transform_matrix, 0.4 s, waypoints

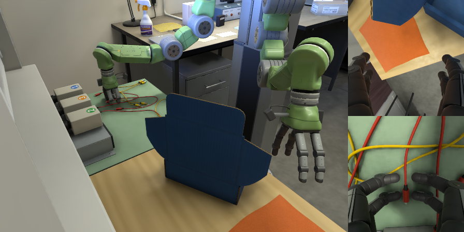R 532 -329 -2, 0 -1 -100, 7 100 -1, 18, tips 18 -17 131, 18 17 130, -18 17 130, -18 -17 131. L 350 519 172, 22 26 -94, -48 -81 -34, 126, tips 18 74 147, 18 -74 147, -18 -74 147, -18 74 147. Base. Camera 838 743 619, -44 -71 -55, -84 54 -2
right matrix: -0.998 0.067 -0.001 0.532 0.067 0.998 -0.007 -0.329 0.001 -0.007 -1.000 -0.002; gripper: 0.018; thumb: 0.018 -0.017 0.131; index: 0.018 0.017 0.130; middle: -0.018 0.017 0.130; ring: -0.018 -0.017 0.131
left matrix: 0.849 -0.481 0.218 0.350 -0.526 -0.809 0.263 0.519 0.050 -0.338 -0.940 0.172; gripper: 0.126; thumb: 0.018 0.074 0.147; index: 0.018 -0.074 0.147; middle: -0.018 -0.074 0.147; ring: -0.018 0.074 0.147
base: 0.000 0.000 0.000

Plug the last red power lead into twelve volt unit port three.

right matrix: -0.998 0.066 -0.001 0.532 0.066 0.998 -0.007 -0.329 0.001 -0.007 -1.000 -0.004; gripper: 0.007; thumb: 0.018 -0.011 0.131; index: 0.018 0.012 0.130; middle: -0.018 0.012 0.130; ring: -0.018 -0.012 0.131
left matrix: 0.849 -0.481 0.218 0.351 -0.526 -0.809 0.262 0.518 0.050 -0.337 -0.940 0.172
base: 0.001 0.000 0.001
